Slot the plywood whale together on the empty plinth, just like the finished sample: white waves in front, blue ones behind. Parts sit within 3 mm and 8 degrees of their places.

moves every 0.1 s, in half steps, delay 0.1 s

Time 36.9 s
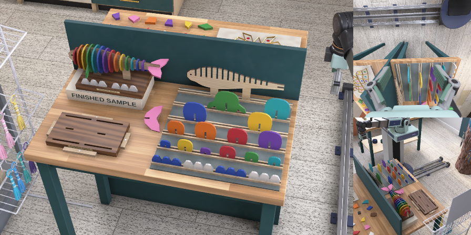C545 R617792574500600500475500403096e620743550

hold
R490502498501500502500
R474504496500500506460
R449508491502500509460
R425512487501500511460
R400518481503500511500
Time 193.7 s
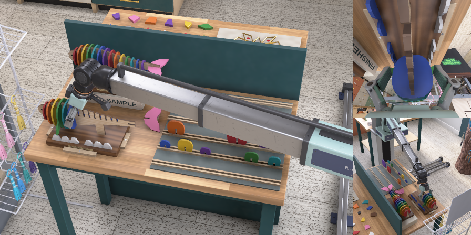C545 R401828581464593510474500403095e444774563

R500440500
R509420498500498500500
R541420494498490500500
R582434488498480500495
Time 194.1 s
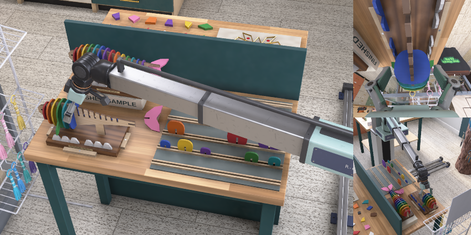C545 R401822581464593510474500403095e444767563

R616460482499470498500
R633482480500464498500
R635496479500462498500
R637502479500460498500
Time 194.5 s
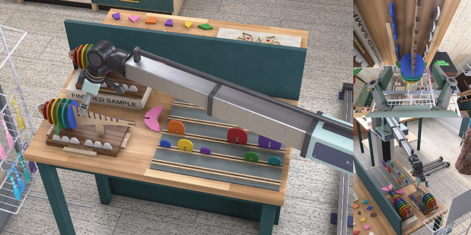C545 R417811578463593504488499401090e459760564

R639504480501460496500
R638504477499460496500
R638502477499460496500
R637502479499460496500
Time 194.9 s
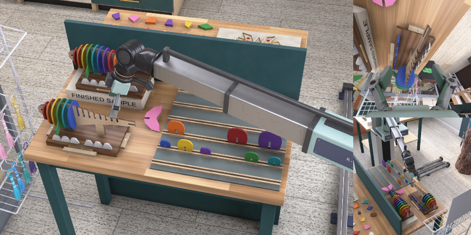C545 R439812575465593496510500401090e481760563

R637502479500462498500
R639504480501462496500
R640504478501462496500
R639504480501460496500
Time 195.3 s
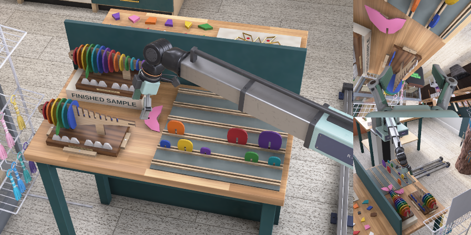C545 R462812571468594489532500405090e501760563

R638504477500460498500
R637504479500460498500
R638502477501460496500
R639502480501462496500
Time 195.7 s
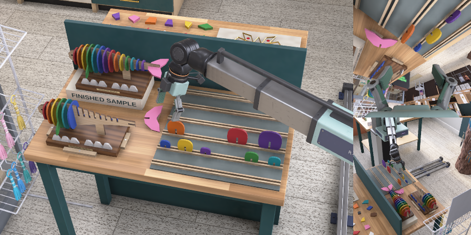C545 R482813568472594483550500414090e520760561

R639502480503462497500
R639504480502462499500
R637504479502460499500
R637504479501460496500
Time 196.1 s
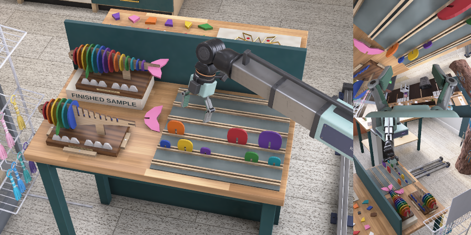C545 R508813564478595478570500429090e539760559

R639502480501460496500
R640502478503460497500
R639502480502460499500
R637504479502462499500
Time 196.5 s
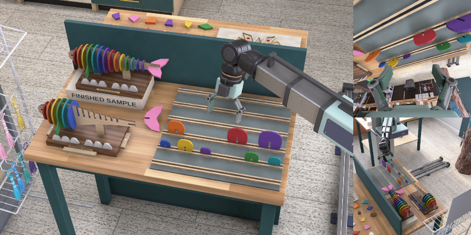C545 R531813560484595475584500446090e557761556

R637506479502462499500
R635510479503464497500
R620520481503472497500
R599530486500480498500
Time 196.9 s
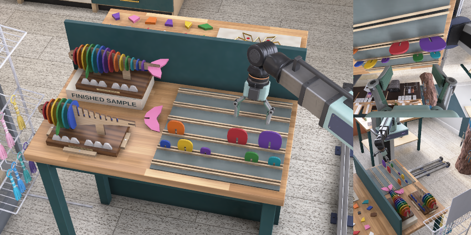C545 R554814557490596474594501466090e575761552

R564538492500488498500
R534538494
R513530499
R504520501
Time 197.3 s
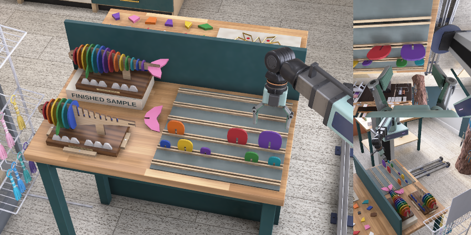C545 R567820555493596473597500475090e585766549

hold
hold
hold
R500516500
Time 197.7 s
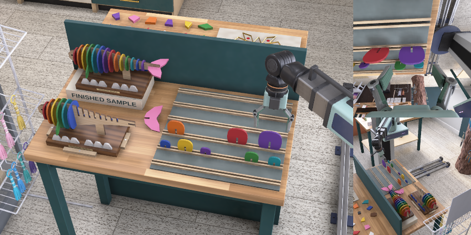C545 R567822555494596473597500475090e585768549

R500532498
R500548498
R500556500
R500560500
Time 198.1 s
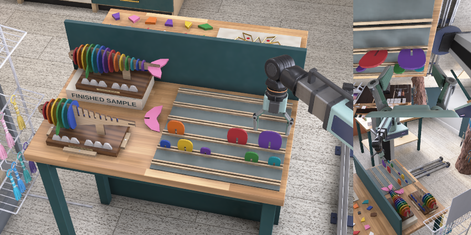C545 R567827555494596473597499475090e585771549

R500560500
R500552500
R500538500
R500522500
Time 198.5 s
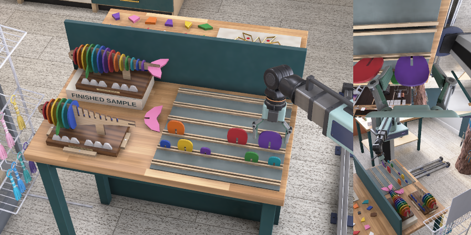C545 R567837555494596473597499475090e585779549

R500510500
hold
R500500500500500500460
R500500500500500500460
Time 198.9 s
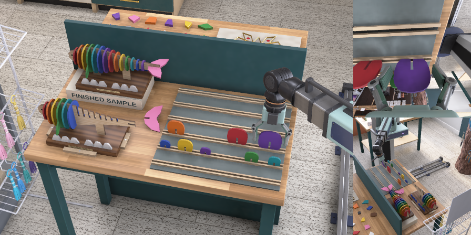C545 R567839555494596473597500475090e585781549

R500500500500500502460
R500500500500500500460
R500500500500500500490
R500500500500500500490
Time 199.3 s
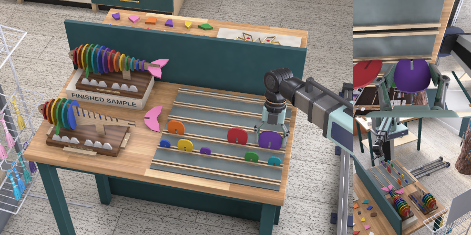C545 R567839555493596473597500475076e585781549

R500500500500500500490
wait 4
R500486500
R498466500500502500500
R492438500500510500500
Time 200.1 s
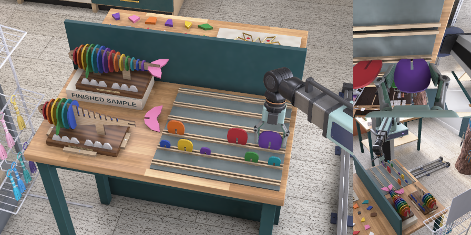C545 R567838555493596473597500475076e585781549

R481416503500520500500
R453402507500530500500
R425400512500536500500
R395412515498538500500
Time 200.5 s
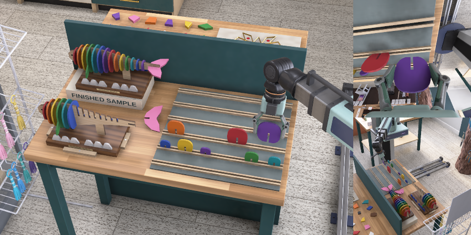C545 R565826555491596474594500466076e584771549

R376426518498538501500
R365444519498538501500
R359454520500540502500
R356464521500540500500
